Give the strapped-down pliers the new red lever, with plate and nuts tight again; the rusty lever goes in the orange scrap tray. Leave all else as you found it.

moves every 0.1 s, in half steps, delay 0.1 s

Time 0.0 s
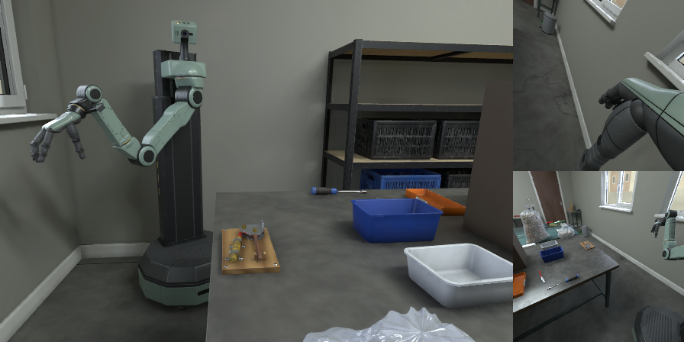C513 R324549527502600491441494420115t519487648i527625649m505626650r484626645e367561605

hold
Rm500498500
Ri497500500m500477498r500488501
Ri495500500m501448482r500451492
Ri493500499m502436455r502430465
Rm502454450r503440438
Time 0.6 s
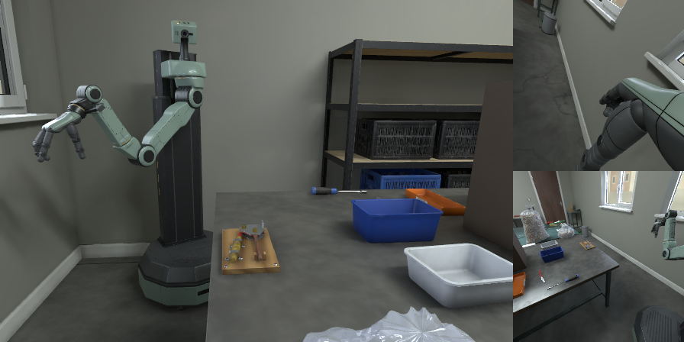C513 R324549527502600491441494420099t519487648i523624649m506585640r483592643e367561605

Rm502480464r504472445
Rm501495486
Rm500498492r500500491
Ri500501500m500500494
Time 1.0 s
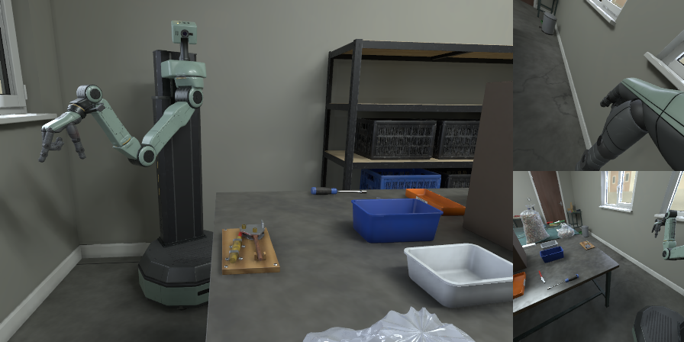C513 R324549527502600491441493420081t520487647i520621650m508553595r487548581e367561605

R507500495500498500500t500503501i500497500
R519500490498496502500t500507501i500494500
R540500477497492504500t500510501i500491500
R562502462495488505500t500511500i500490500
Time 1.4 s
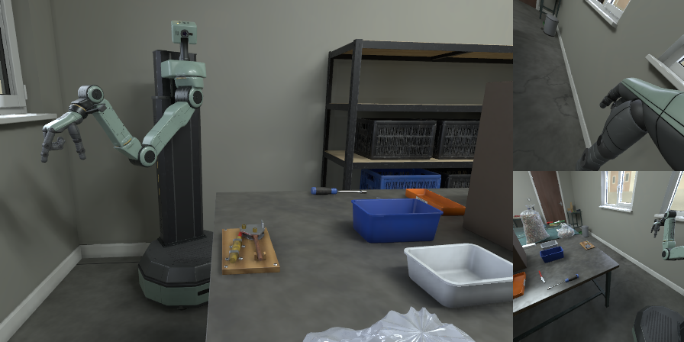C513 R327549525501599490443492418073t520492649i520616650m508553589r487548580e368561604

R579502452495484507500t500510500i500490500
R588502447495482507500t500510500i500489498
R590502447493482507500t500510500i500489492
R592502444491482507500t500510495i501490486
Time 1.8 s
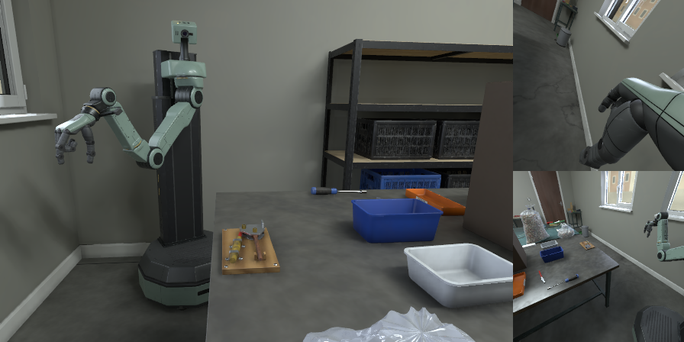C513 R344550514497599486454486412053t520505649i520601649m508553589r487548580e377563601

R592502446493482507500t501511488i502491483
R594504448493480507500t501510484i502492488
R597504454493480507500t501507487i501491495
R598504462493482507500t501507491i501490499
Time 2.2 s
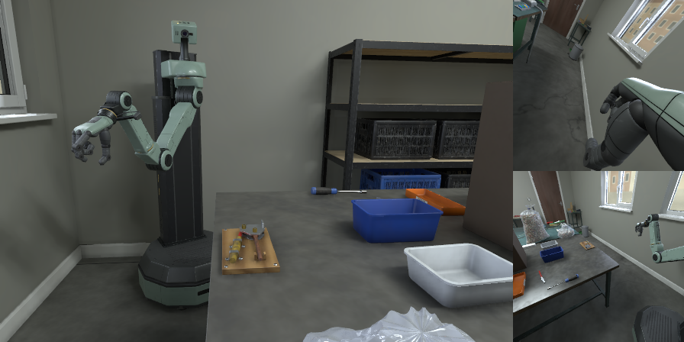C513 R365550502494598480468479408032t521520635i522588631m508553589r487548580e388565598

R601502470491482507500t501508495i501489500
R604502475491482507500t501510498i501495500
R604502477493480507500i501495500
R606502477493480507500t500506500
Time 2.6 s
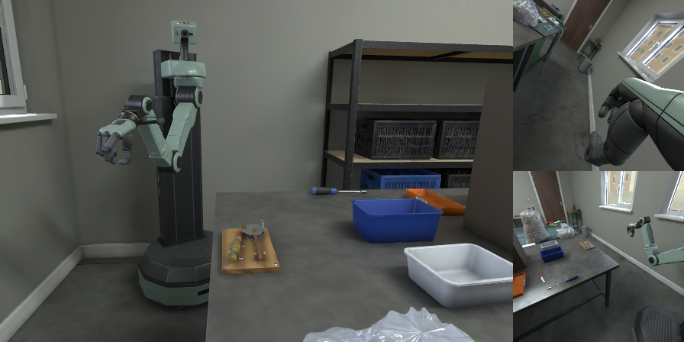C513 R385551496492596474480473406019t522528629i523578631m508553589r487548580e400567598

R606502479493482505500t500507500i500497500
R604502479493482505500t500499499i500497499r500500499
R605502483493480507500t501506497i502490496m500500497r500500497
R606504491493480507500t500500499i500499500m500499500r500501500
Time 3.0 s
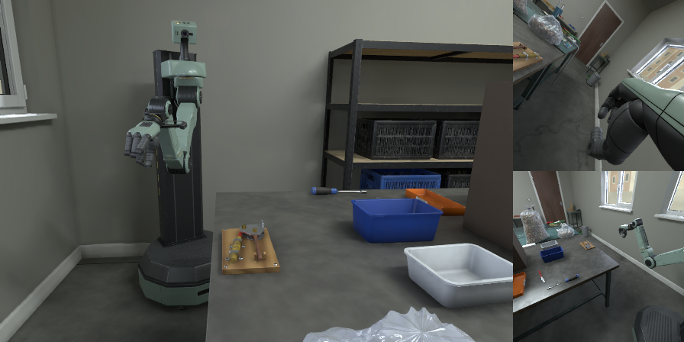C513 R408551491491594468496467406010t522535629i524575631m508553589r487548580e410569598

R605504499493482507500t500503500m500500501r500500501
R606504507493482507500i499502501r500500501
R606502511493480507500i500502501
R606502513493482507500i500502500
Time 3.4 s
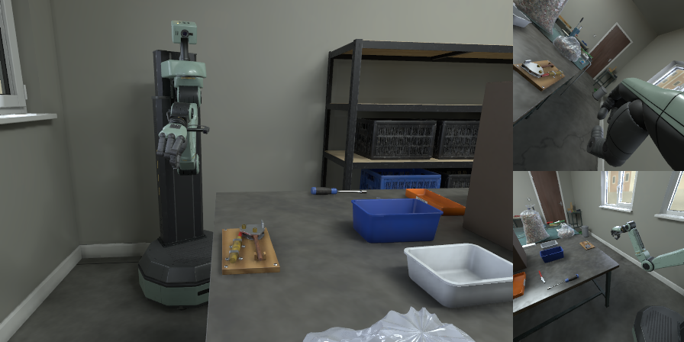C513 R435552491490591461513462408006t523538628i524573630m508553589r487548580e420570601

R606502513493482505500
R607504515493480505500
R605504517493480507500
R603504520493482507500
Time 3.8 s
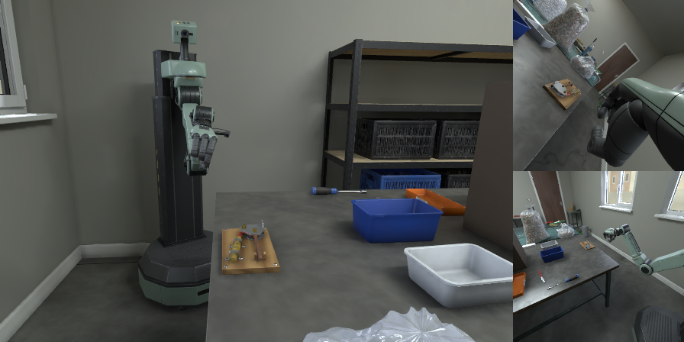C513 R456552494492589455526458413007t523538628i524575630m508553590r487548579e430572605

R602504528493482507500
R601502536493480507500
R598502542493482507500
R596502545493482507500
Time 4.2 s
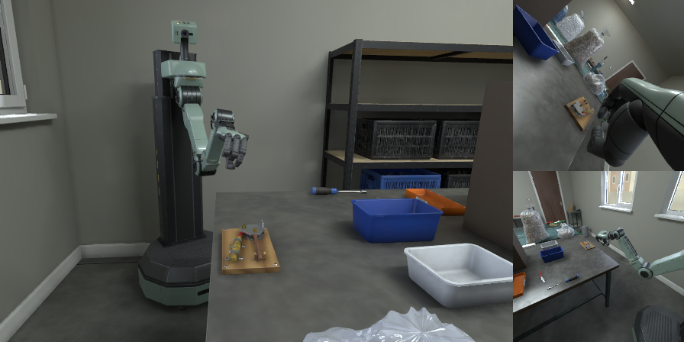C513 R479553500493586449541456420007t523538628i524575630m508553590r487548579e439573610

R596504547493480507500
R596504547495482507500
R594502547495482505500
R595502549493480505500
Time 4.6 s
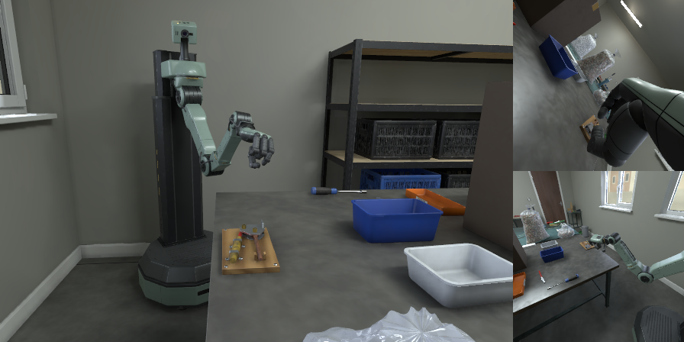C513 R500554510495583444554455429007t523538628i524575630m508553590r487548579e446574616

R569502536495486505500
R530500514
R504500502
hold
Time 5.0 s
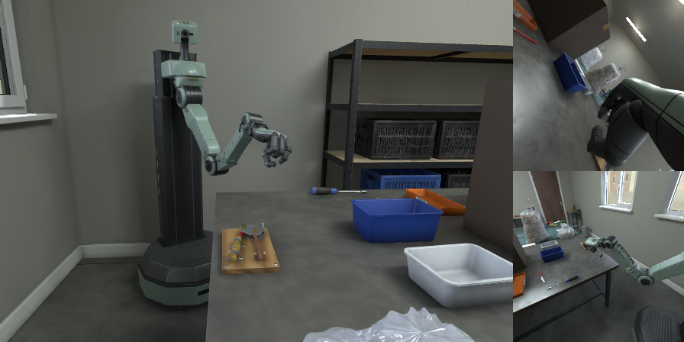C513 R515554517498580440562454436007t523538628i524575630m508553590r487548579e451574619

hold
R522500517498494502500
R558502543495486505500
R578502563493484507500
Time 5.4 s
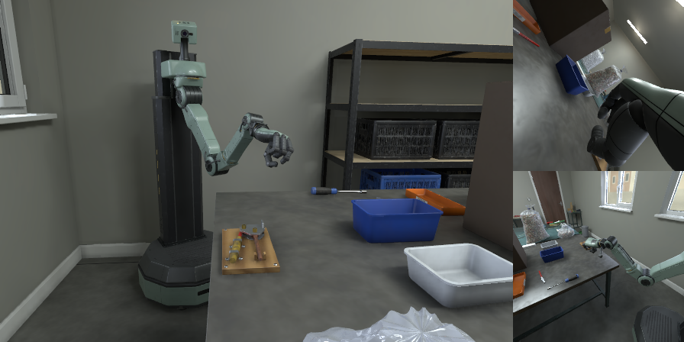C513 R518554520500580440565454439007t522538628i524575630m508553590r487548579e452575620

R581502573493482507500
R578502575495482507500
R576504575495482507500
R576504575493482507500
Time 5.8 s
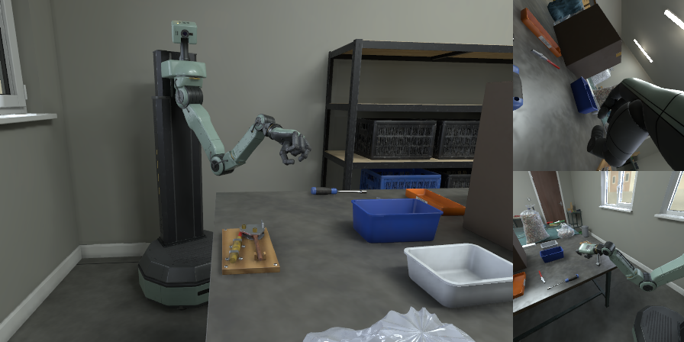C513 R536554536504577436574455451007t523538628i524575630m508553590r487548579e457576627

R576504575493482509500
R574502578495482507500
R568502578495482507500
R562504583493480507500
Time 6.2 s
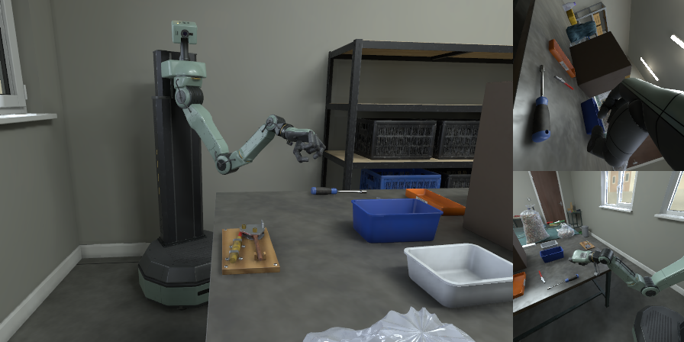C513 R551555551507574433582457462007t523538628i524575630m508553590r487548579e463576635

R557504590493480507500
R552504592495482507500
R550502593495482507500
R550502595495482507500
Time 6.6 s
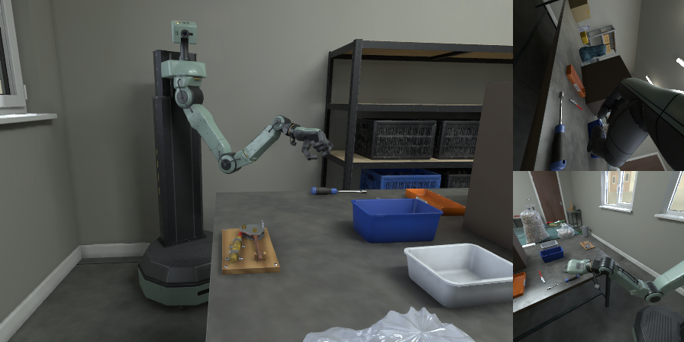C513 R566556573514570430589461478007t523538628i524575630m508553590r487548579e466577643

R550502595495482507500
R548502595493482507500
R546502595493480507500
R540502598495480507500
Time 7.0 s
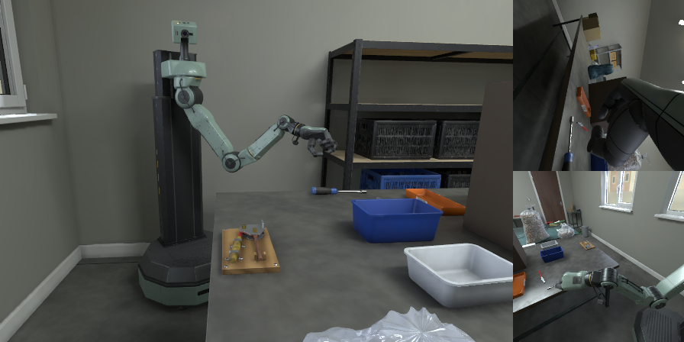C513 R577556594520567429593465493007t523538628i524575630m508553590r487548579e469577652

R532502601495482507500
R527502604495482507500
R521504604493482507500
R517504605493482507500
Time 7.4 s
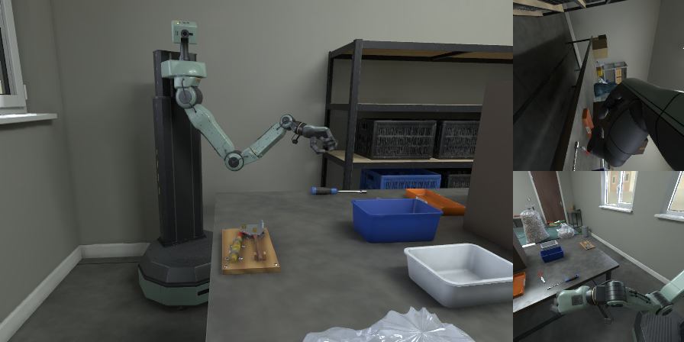C513 R584556617526565429595470508007t523538628i524575630m508553590r487548579e471577660

R515502605495482509500
R515502605495482509500
R515502605495482507500
R513502605495482507500
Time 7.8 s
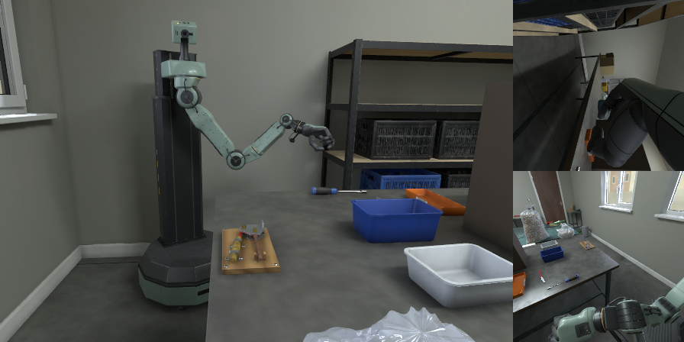C513 R587557638531563429595476521007t523538628i524575630m508553590r487548579e472577669

R507502604493480507500
R499502605493480507500
R491504606495482509500
R485502607495482509500
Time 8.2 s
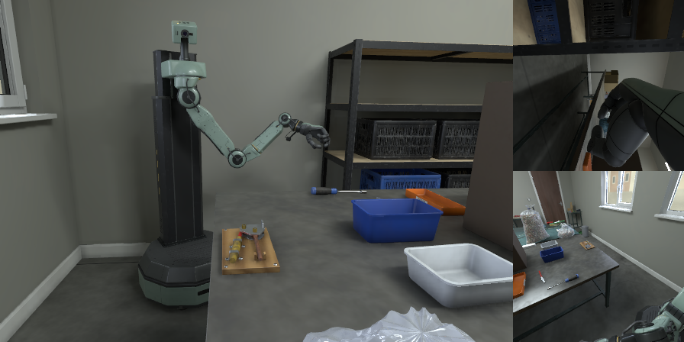C513 R588557661538561430592483535007t523538628i524575630m508553590r487548579e472576678

R483502605495482507500
R480502603495482507500
R480502603493482509500
R484502599493482509500
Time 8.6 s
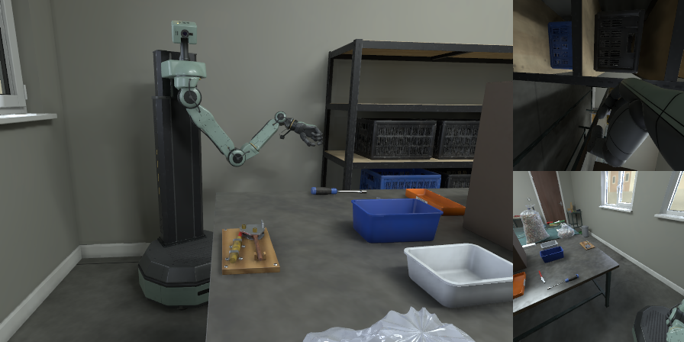C513 R584558688545560434586491550007t523538628i524575630m508553590r487548579e470576687

R485504590495484507500
R486502570497488504500
R492500547498492504500
R497500525500494502500
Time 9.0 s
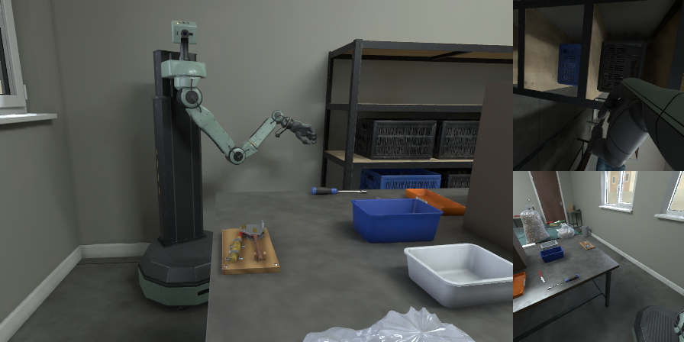C513 R581558706549559436581497559007t523538628i524575630m508553590r487548579e469575695

R499500508
hold
hold
R500500498
B500500498
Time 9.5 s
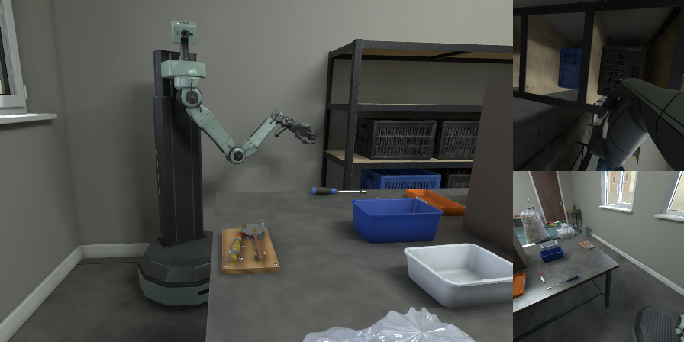C513 R581558708550559437580497560007t523538628i524575630m508553590r487548579e469575696

B500500494
B500500487
B500500480
R500500498 B500500473
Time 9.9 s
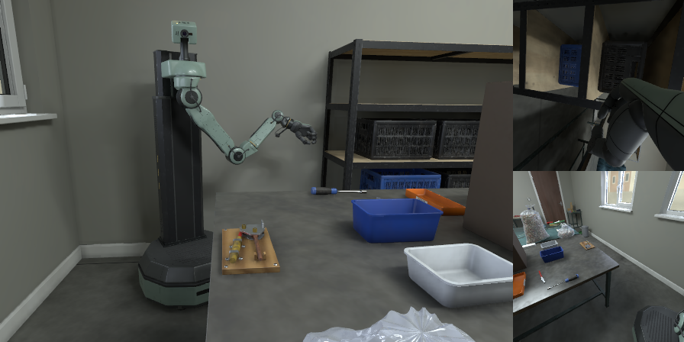C513 R581559703548559436581497558007t523538628i524575630m508553590r487548579e469575694

B500500467
R500500498 B500500462
B500500457
B500500452
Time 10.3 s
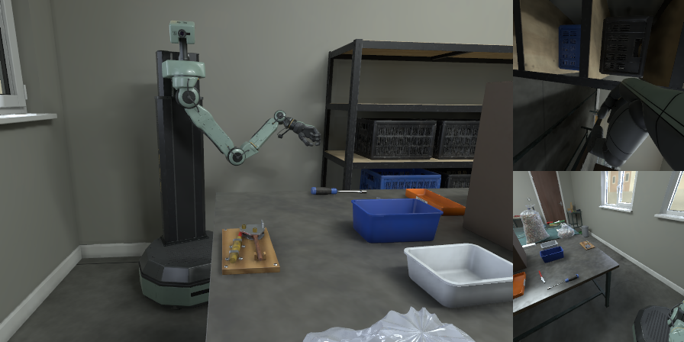C513 R582559687542559432586497551007t523538628i524575630m508553590r487548579e469575688

R500498498 B500500448
B500500444
B500500441
B500500438
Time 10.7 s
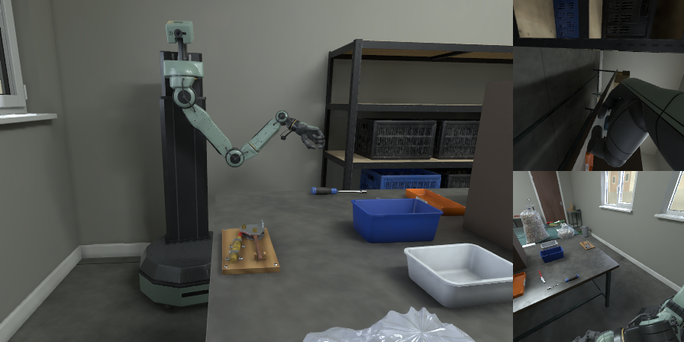C513 R579558653529559425594497534007t523538628i524575630m508553590r487548579e469575676

B500500435
R500500498 B500500433
B500500432
B500500433
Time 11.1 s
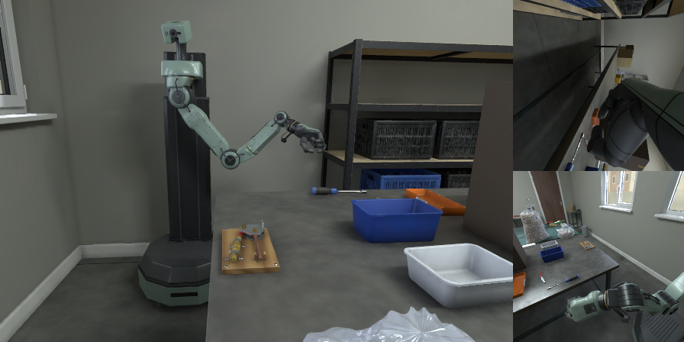C513 R571558622515560421598497517007t523538628i524575630m508553590r487548579e465575663

B500500433
B500500433
B500500434
B500500437
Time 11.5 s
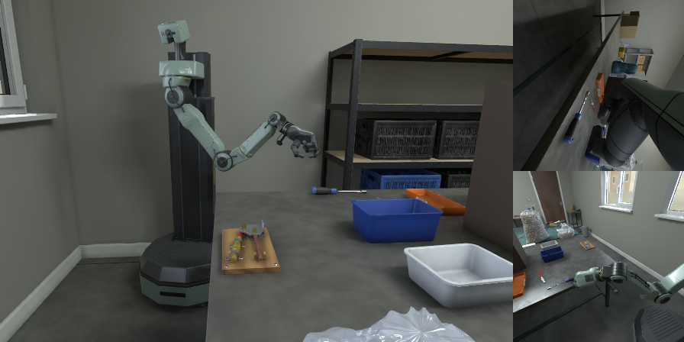C513 R551559584497560420600497494007t523538628i524575630m508553590r487548579e459575650

B500500440
R500500502 B500500443
B500500447
B500500451
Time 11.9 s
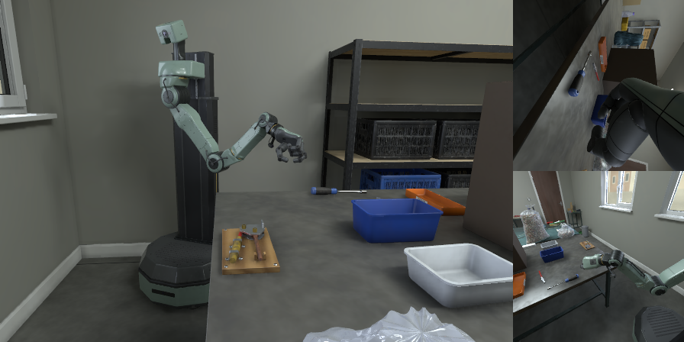C513 R530559558482560422597497476007t523538628i524575630m508553590r487548579e451575639

B500500456
B500500461
B500500467
R500500502 B500500473
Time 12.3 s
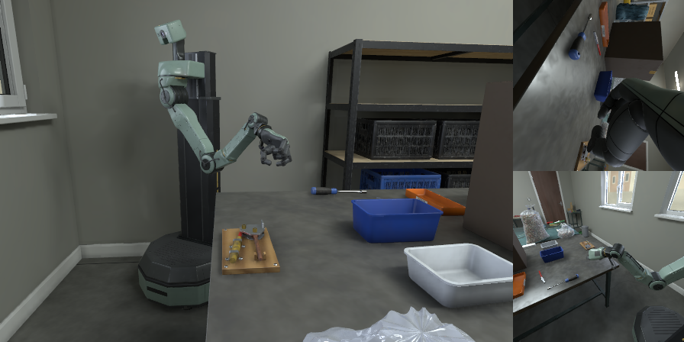C513 R512559542472560425593497463007t523538628i524575630m508553590r487548579e444575633

B500500479
R502498502 B500500485
R502498502 B500500491
hold
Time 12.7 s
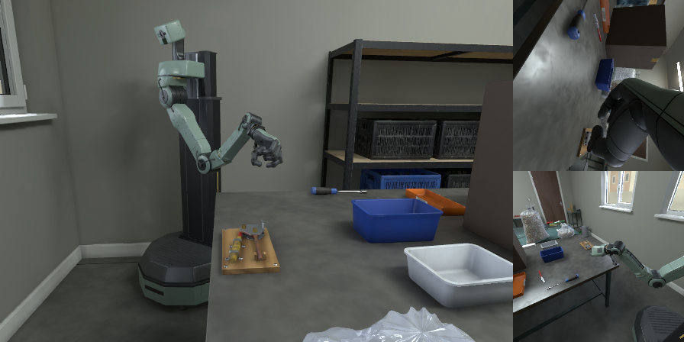C513 R504559537468560426591497458007t523538628i524575630m508553590r487548579e440575630

hold
hold
B501500500
B505500501
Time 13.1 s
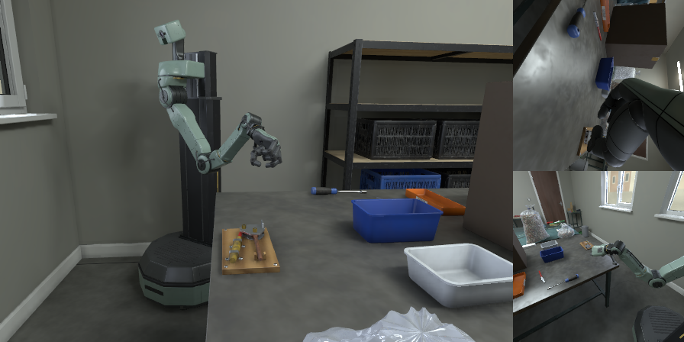C513 R503558536467559427590497457007t523538628i524575630m508553590r487548579e440575630

B511500503
B518500506
B525500508
B532500509
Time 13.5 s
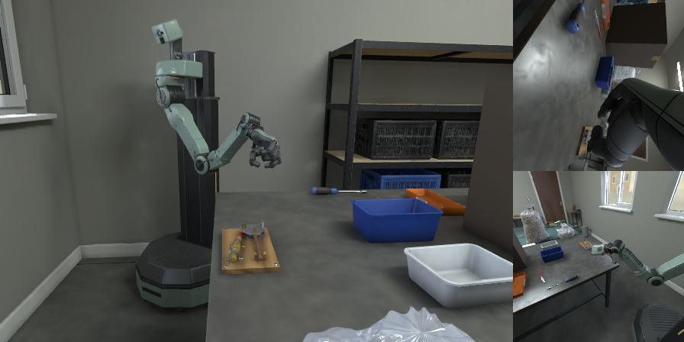C513 R502558532468559426591497458007t523538628i524575630m508553590r487548579e438575626

B537500510
B542501512
B547501514
B551501513
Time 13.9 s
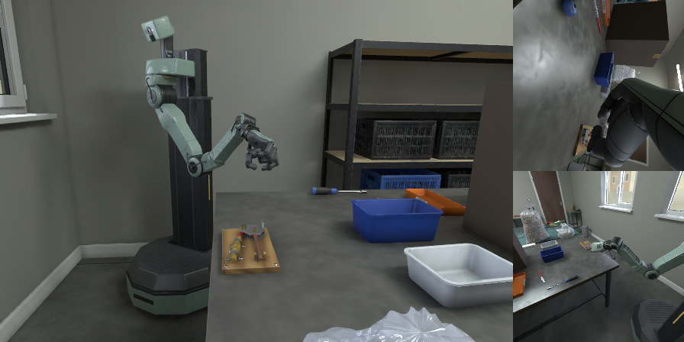C513 R499558521471559425592497462007t523538628i524575630m508553590r487548579e432575613

B555501514
B558501516
B560501516
B562501516
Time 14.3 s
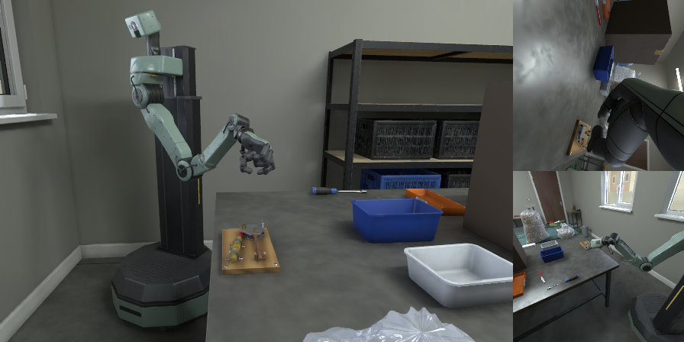C513 R494558504474559424594497466007t523538628i524575630m508553590r487548579e424575594

B563501517
B563501517
B562501517
B561501517
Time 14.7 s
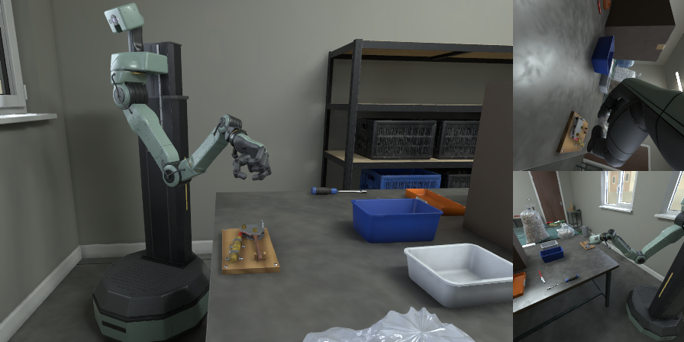C513 R490558484478560423596497471007t523538628i524575630m508553590r487548579e416575571

B560501516
B557501515
B553501514
B549501513
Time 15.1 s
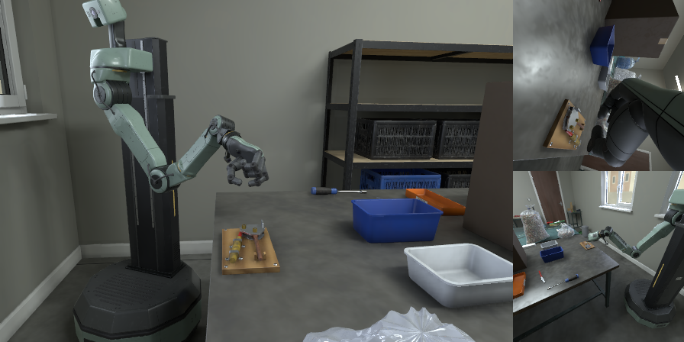C513 R488559468482560422597497475007t523538628i524575630m508553590r487548579e409575548

B544501512
B539501510
B533500508
B528500507
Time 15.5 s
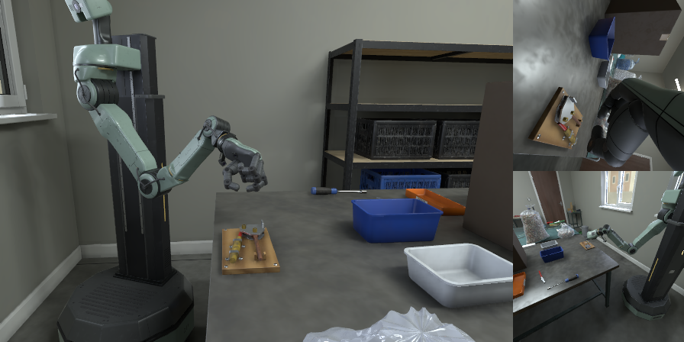C513 R487559454485560421598497479007t523538628i524575630m508553590r487548579e405575531

B521500507
B515500505
B508500502
hold
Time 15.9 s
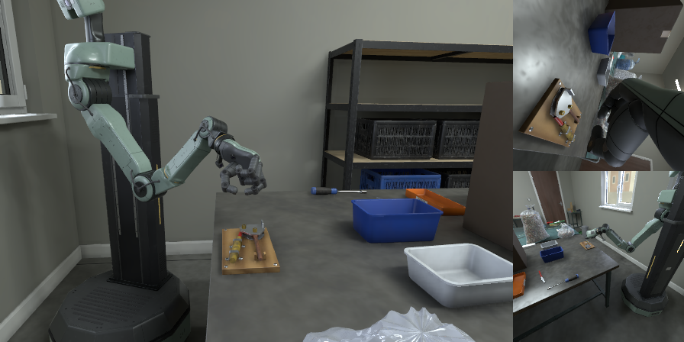C513 R486559447486560421598497481007t523538628i524575630m508553590r487548579e402575523

hold
R500502500504502498500
R502506498509502495500
R502510496519504490500
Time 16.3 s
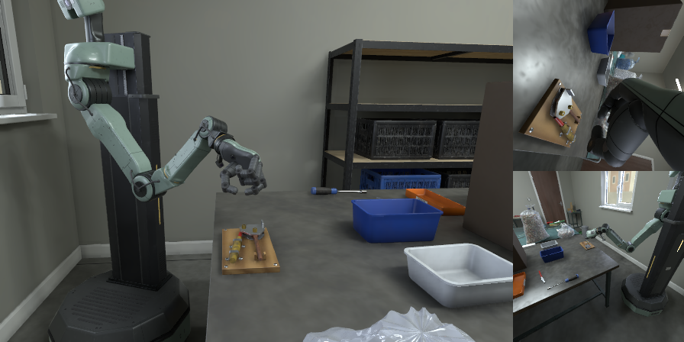C513 R486559447486561422598497480007t523538628i524575630m508553590r487548579e402575522

R502514496529508486500
R503520494536510482500
R505524491542510477500
R503526492543510477500
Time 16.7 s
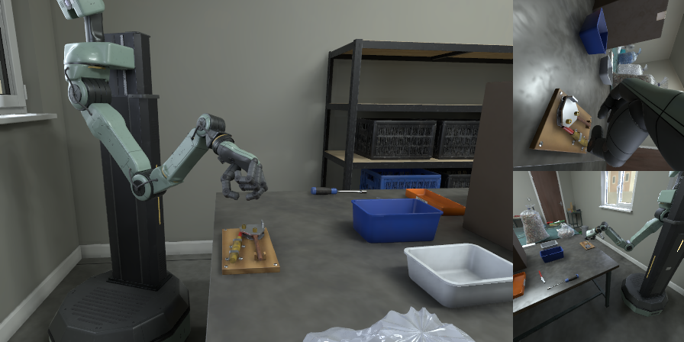C513 R487564447491579439596491473007t523538628i524575630m508553590r487548579e403573518

R501526492545512476500
R501526490545512476500
R501526490544512479500
R501524490538510479500
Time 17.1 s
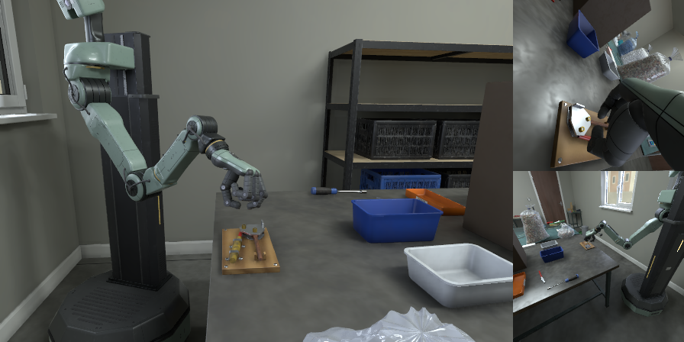C513 R488570446502595470591486460007t523538628i524575630m508553590r487548579e401571510

R501520494530508482500
R502514496521506487500
R502510498513502492500
R500504500506500497500
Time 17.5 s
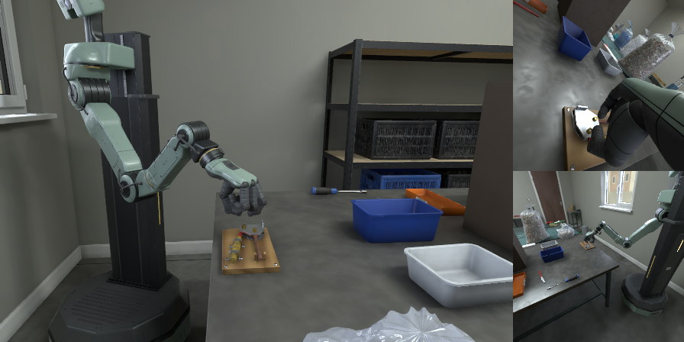C513 R489574445511599489587485452007t523538628i524575630m508553590r487548579e398570506

hold
hold
hold
R500506498t500501500i500499500
R500512498t500502500
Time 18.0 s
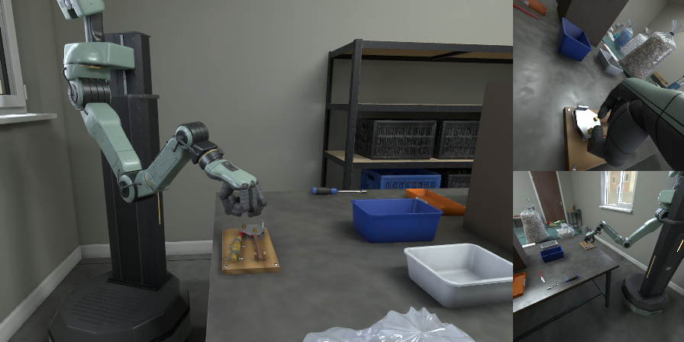C513 R489575446512599491586485452007t523538628i524575630m508553590r487548579e398570505

R498518500t500501500
R498522500500498500500t500502500i500498500
R498524498t500504498i500496498m500500497r500501497
R498522498t500500501i500500501m500499500r500500501
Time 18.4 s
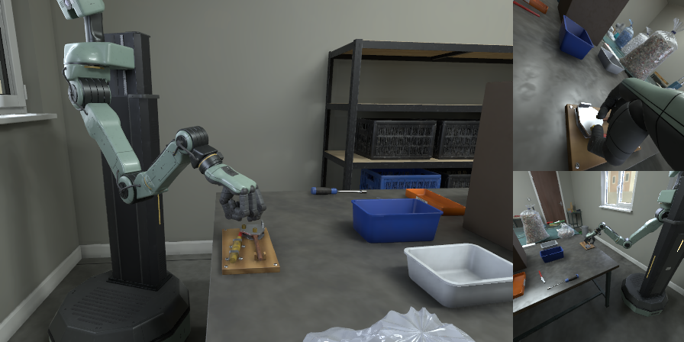C513 R489579445512599491587485452005t523539628i524574630m508553590r487548579e397572506

R500516500i500501501m500500501r500500501
R500508500
R500502500
hold
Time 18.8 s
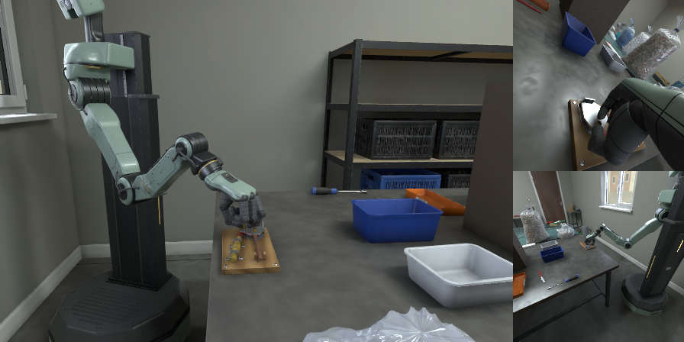C513 R489582445512599491587485453004t523540629i524573631m508553590r487548580e395573507

R500500500
hold
Rt500502500i500498500
R500500500500498500500t500505500i501495500
hold
R500500500498498500500t500504500i501495500
Rt500498500i500495500
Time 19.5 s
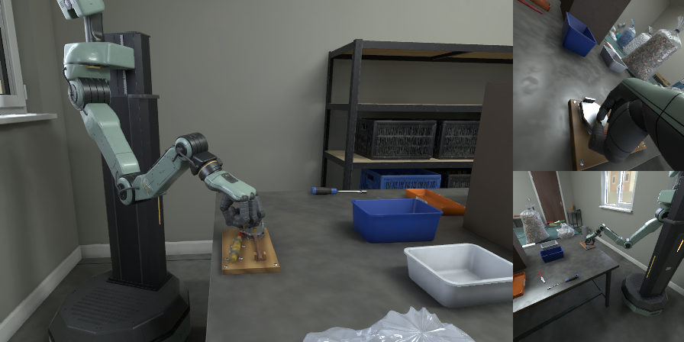C513 R489582445512599491587485453000t523542629i525570631m508553590r487548580e395573506

R500500500500498500500t500501498i500498498m500500499
Rt500505497i500496497m500500497r500500497
R500502500500496500500t501509495i501493495m500500496r500500496
R500500502500492500500t501508496m500500496
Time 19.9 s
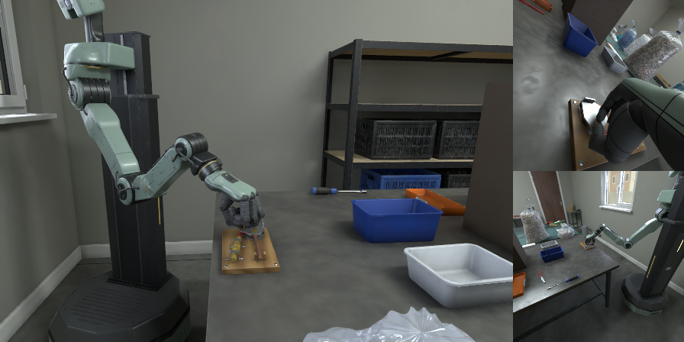C513 R489582445512599491588485455000t522542629i525568631m508553589r487549580e395573506

R500498500496474502500t501509496i501492496m500500496r500500497
R502498500495454505500m500500496r500500497
R502500500493440505500m500500496r500500497
R502500502493430505500m500500496r500500497
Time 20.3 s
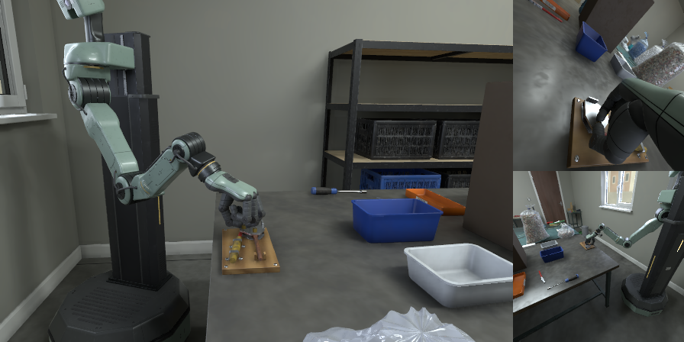C513 R489582445512599491595486473000t522543628i525567630m508553583r487549574e395571503

R502500502493426507500m500500496r500501497
R502500502491422507500
R502500502491422507500m500500497r500501497
R502500502493428507500
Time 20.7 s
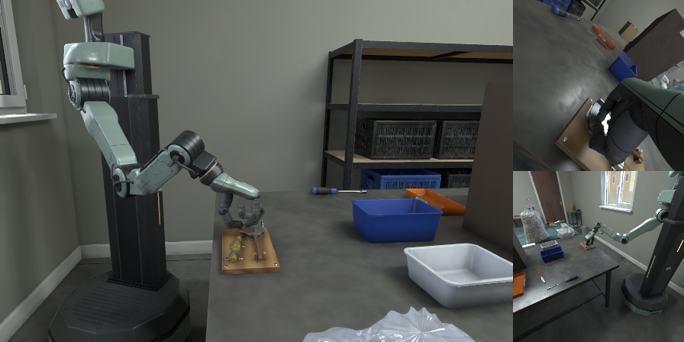C513 R490582445512599491595491529000t522543628i525567630m508553578r487549571e399561493

R502500504493436505500m500501498r500501498
R502500504493440505500
R502500504493446505500r499502499
R502500504495452505500
